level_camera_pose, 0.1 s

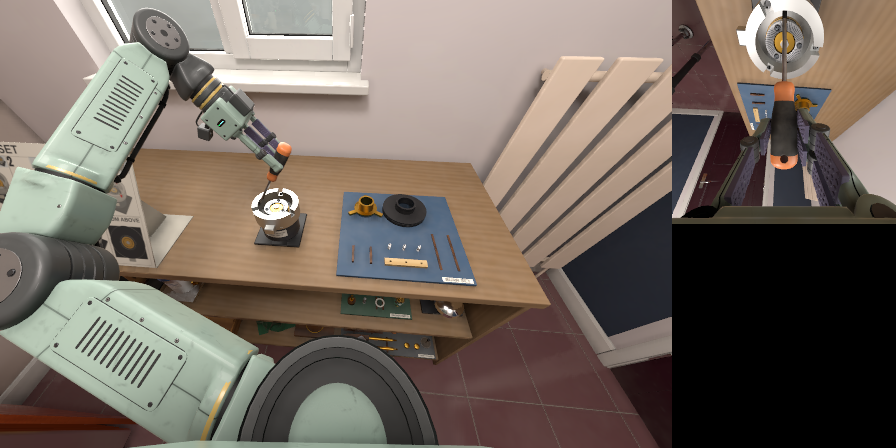R -135 275 445, 58 81 0, 0 0 100, 32. Base. Camera 521, 0 74 67, 100 0 0
R466569361558581500500500600032 B500500500

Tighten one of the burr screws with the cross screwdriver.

R463567361549587500500500600027
